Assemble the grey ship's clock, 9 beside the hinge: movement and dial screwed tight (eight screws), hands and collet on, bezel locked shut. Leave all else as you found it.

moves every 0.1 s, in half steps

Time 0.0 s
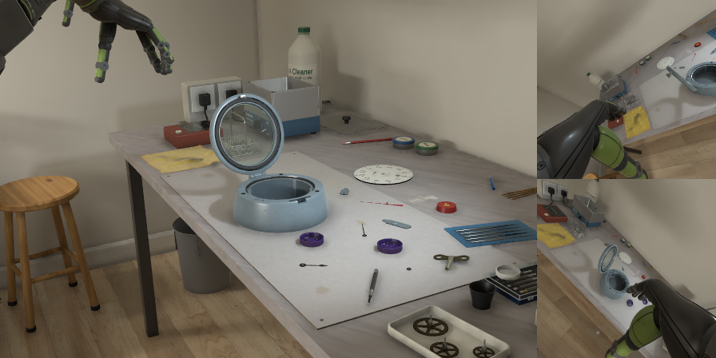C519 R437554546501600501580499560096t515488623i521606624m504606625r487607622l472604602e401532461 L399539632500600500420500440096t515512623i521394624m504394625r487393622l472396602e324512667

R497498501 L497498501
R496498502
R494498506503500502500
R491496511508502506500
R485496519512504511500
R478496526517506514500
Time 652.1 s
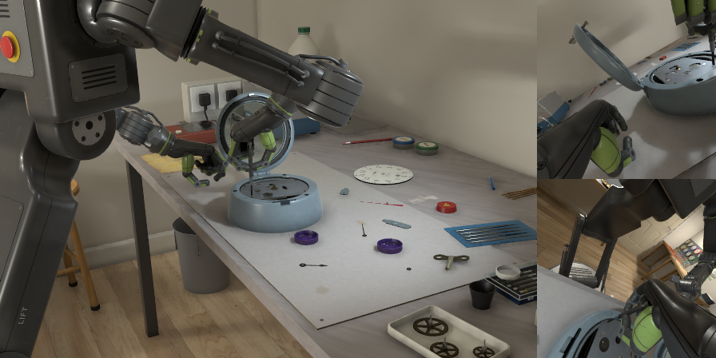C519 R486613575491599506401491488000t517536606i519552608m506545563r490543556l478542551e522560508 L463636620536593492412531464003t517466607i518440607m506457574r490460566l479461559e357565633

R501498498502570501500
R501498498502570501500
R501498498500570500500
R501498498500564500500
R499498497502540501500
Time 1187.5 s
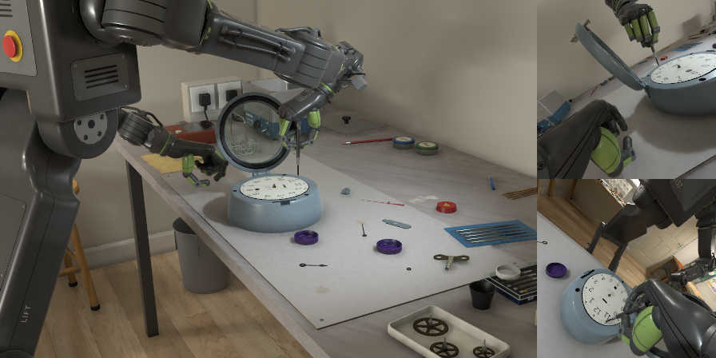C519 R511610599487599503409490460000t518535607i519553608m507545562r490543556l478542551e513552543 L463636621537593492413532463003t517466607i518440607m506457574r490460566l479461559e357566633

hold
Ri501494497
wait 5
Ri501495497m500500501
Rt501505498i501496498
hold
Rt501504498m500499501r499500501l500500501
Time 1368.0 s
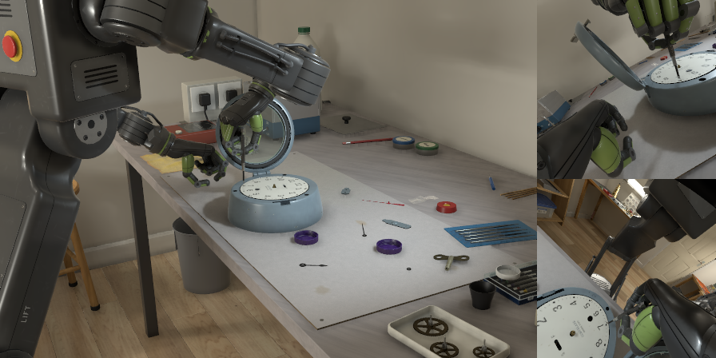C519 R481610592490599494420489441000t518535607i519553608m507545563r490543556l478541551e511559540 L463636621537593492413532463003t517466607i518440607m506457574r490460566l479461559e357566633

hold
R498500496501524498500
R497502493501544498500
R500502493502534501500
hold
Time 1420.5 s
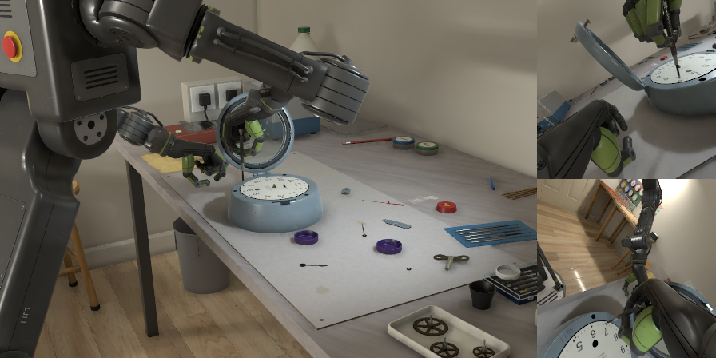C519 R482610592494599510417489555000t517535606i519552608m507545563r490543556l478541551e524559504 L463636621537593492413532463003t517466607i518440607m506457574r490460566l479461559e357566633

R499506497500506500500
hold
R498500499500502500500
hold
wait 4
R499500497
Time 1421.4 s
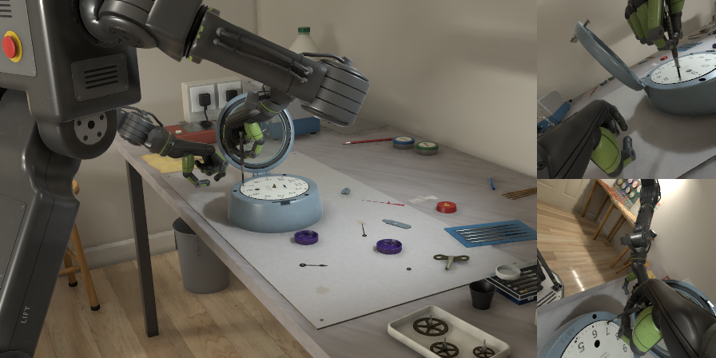C519 R482611592494599510419489557000t517535606i519552608m507545563r490543556l478541551e523559503 L463636621537593492413532463003t517466607i518440607m506457574r490460566l479461559e357566633

hold
R498500499
hold
R497500498
hold
R499500497
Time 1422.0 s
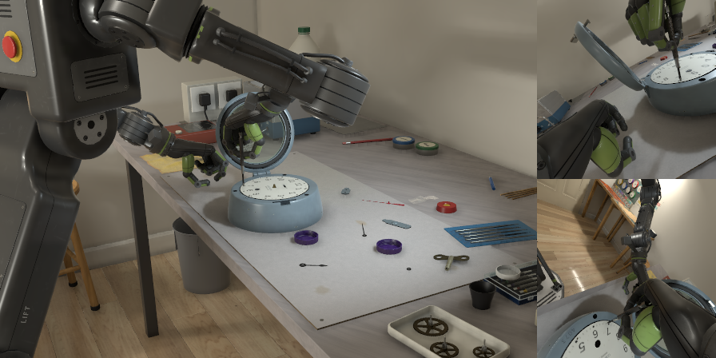C519 R482611592494599510419489557000t517535606i519552608m507545563r490543556l478541551e523559503 L463636621537593492413532463003t517466607i518440607m506457574r490460566l479461559e357566633

hold
hold
hold
R498502499
R498504499
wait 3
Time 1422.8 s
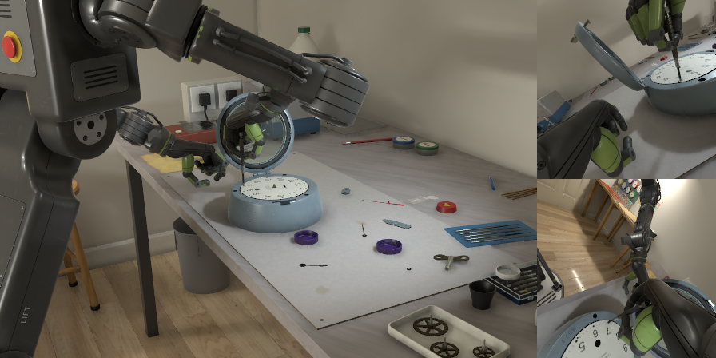C519 R482611592494599510419489557000t517535606i519552608m507545563r490543556l478541551e523559503 L463636621537593492413532463003t517466607i518440607m506457574r490460566l479461559e357566633

R497502498500520500500
R499504497498538499500
R498504496498546499500
R498504496501544498500
R498502496503528499500
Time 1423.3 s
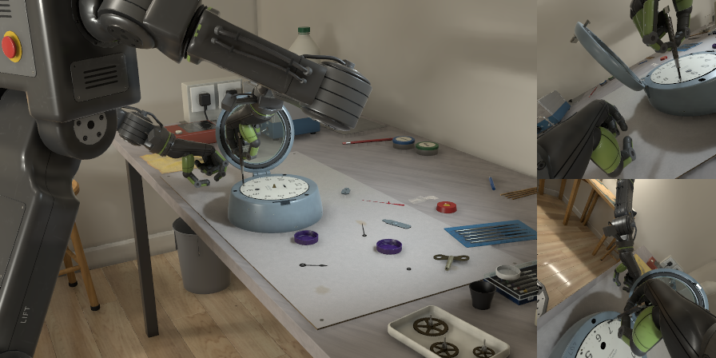C519 R482611592498599511441490580000t517535606i519552608m507545563r490543556l478541551e524559498 L463636621537593492413532463003t517466607i518440607m506457574r490460566l479461559e357566633

hold
R500502500500502500500
hold
hold
hold
R498504496500520500500
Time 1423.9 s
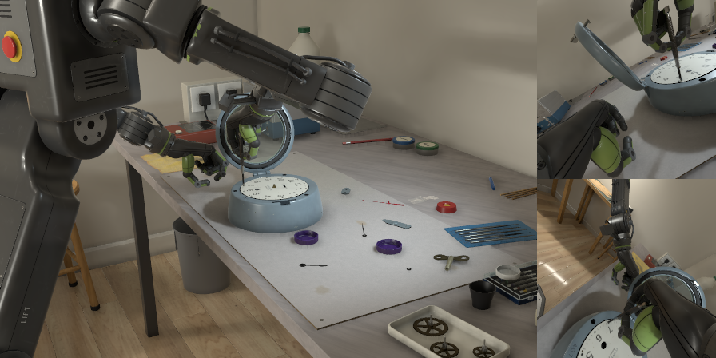C519 R483611592498599512443490582000t517535606i519552608m507545563r490543556l478541551e523559497 L463636621537593492413532463003t517466607i518440607m506457574r490460566l479461559e357566633

R498504496500538500500
R496504495500546500500
R498504496500544500500
R498504499500528500500
hold
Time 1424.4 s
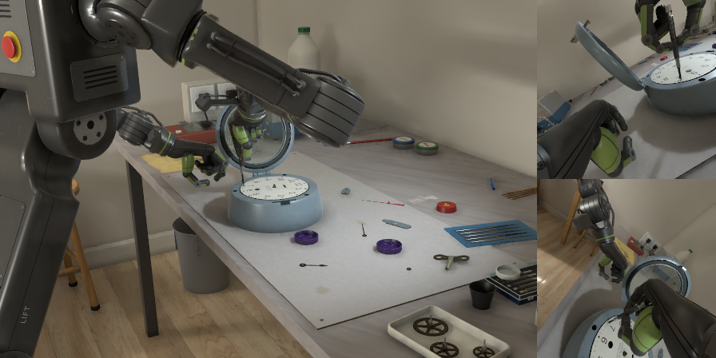C519 R483611591502599512474489596000t517535606i519552608m507545563r490543556l478541551e520565494 L463636621537593492413532463003t517466607i518440607m506457574r490460566l479461559e357566633

hold
hold
hold
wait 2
R500498500
R499492502498496499500
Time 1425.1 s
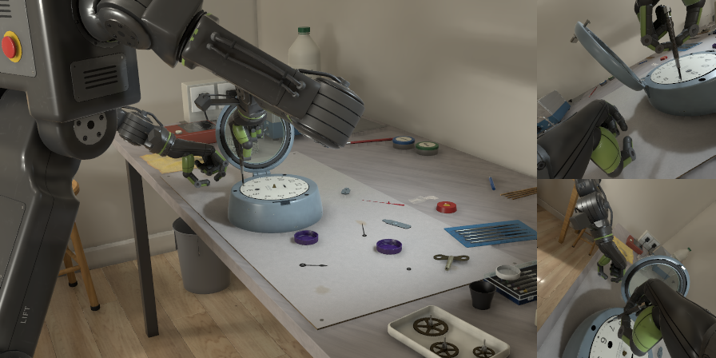C519 R483611592502599511474490596000t517535606i519552608m507545563r490543556l478541551e520565494 L463636621537593492413532463003t517466607i518440607m506457574r490460566l479461559e357566634

R498492503498468499500
R497492501498440499500
R502492501502444501500
R499494502502472501500
hold
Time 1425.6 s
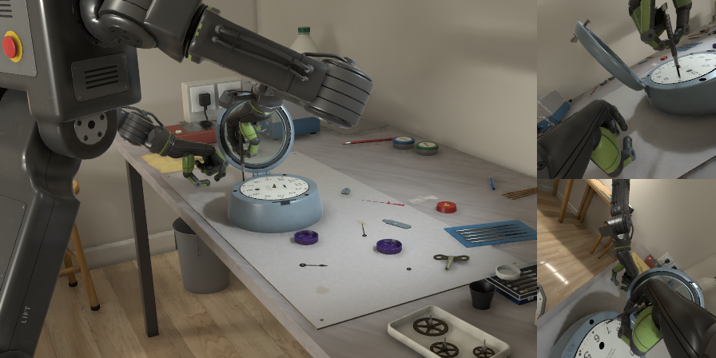C519 R483610592499599511442491581000t517535606i519552608m507545563r490543556l478541551e524558498 L463636621537593492413532463003t517466607i518440607m506457574r490460566l479461559e357566633

R497496498
hold
hold
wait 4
R497496501
hold
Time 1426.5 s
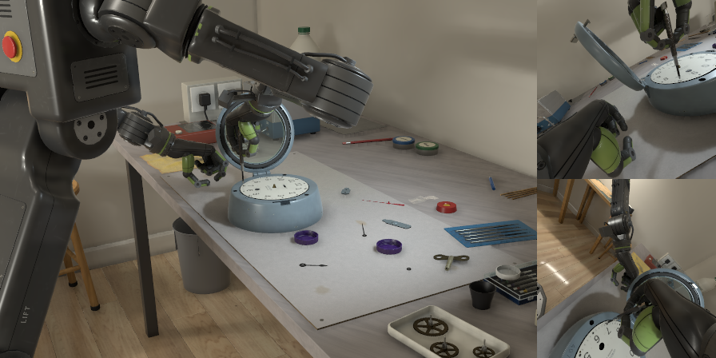C519 R482610592499599511443491581000t517535606i519552608m507545563r490543556l478541551e524558498 L463636621537593492413532463003t517466607i518440607m506457574r490460566l479461559e357566633

hold
hold
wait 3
R499504497502494501500
R498506496502488501500
R498504496500490500500
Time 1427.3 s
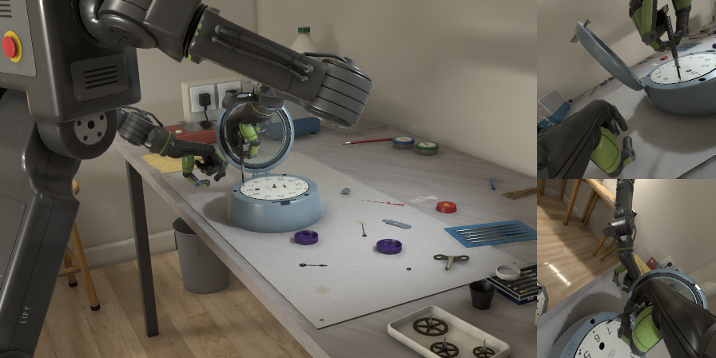C519 R482611592498599511438490578000t517535606i519552608m507545563r490543556l478541551e524558498 L463636621537593492413532463003t517466607i518440607m506457574r490460566l479461559e357566633

hold
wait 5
R498500499
hold
R498502499
R498502499
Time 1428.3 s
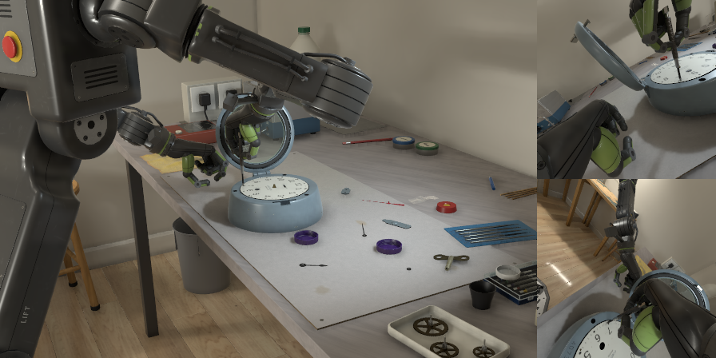C519 R482611592498599511438490577000t517535606i519552608m507545563r490543556l478541551e524558499 L463636621537593492413532463003t517466607i518440607m506457574r490460566l479461559e357566633

hold
hold
R499502497
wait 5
R499502497498514499500
R499502497498530499500
R498502496500534500500
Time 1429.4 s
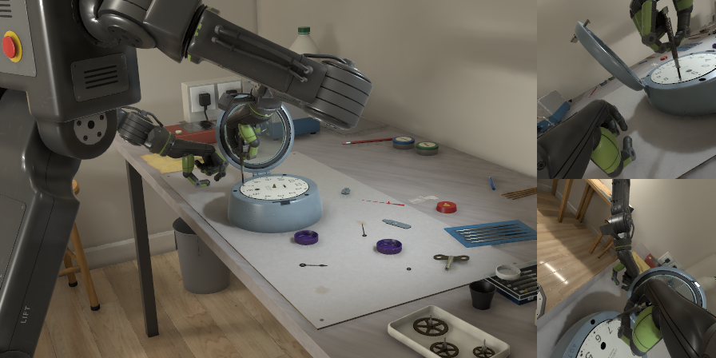C519 R483611592499599511446490584000t517535606i519552608m507545563r490543556l478541551e524559498 L463636621537593492413532463003t517466607i518440607m506457574r490460566l479461559e357566633

R498502496500532500500
R499502497500522500500
hold
hold
hold
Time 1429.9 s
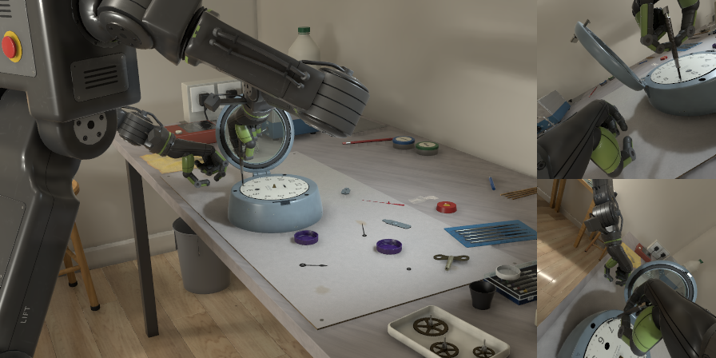C519 R483611592501599511460490591000t517535606i519552608m507545563r490543556l478541551e522561496 L463636621537593492413532463003t517466607i518440607m506457574r490460566l479461559e357566633

hold
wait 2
R499502497500514500500
R498504496500528500500
R498504496498534499500
R499504497498534499500
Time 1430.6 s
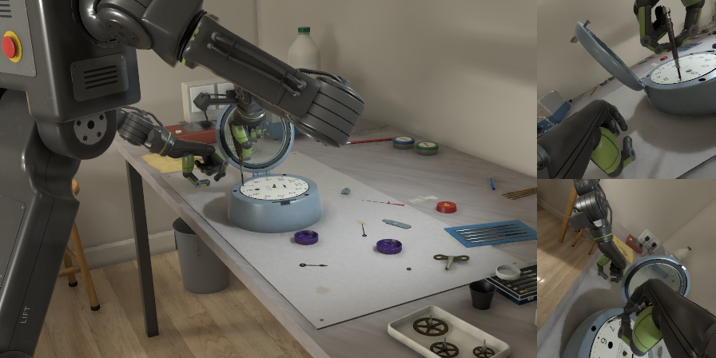C519 R483611592503599511478490597000t517535606i519552608m507545563r490543556l478541551e520564495 L463636621537593492413532463003t517466607i518440607m506457574r490460566l479461559e357566633

R498502499501522498500
R498502499
hold
hold
hold
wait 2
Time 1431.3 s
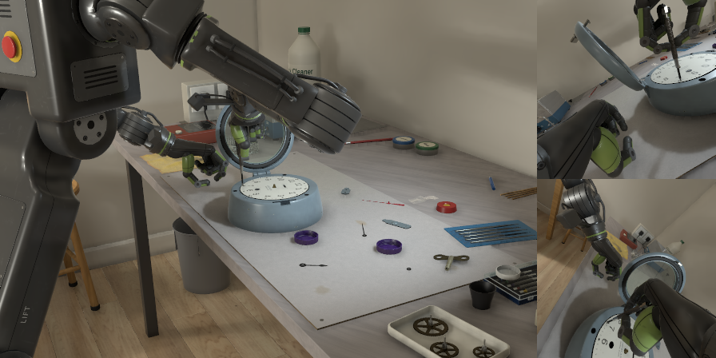C519 R483611592504599511484489598000t517535606i519552608m507545563r490543556l478541551e519567494 L463636621537593492413532463003t517466607i518440607m506457574r490460566l479461559e357566633

hold
R500496500
R500492500500496500500
R499490502500468500500t501513492
R498494499500440500500
R500494500500434500500
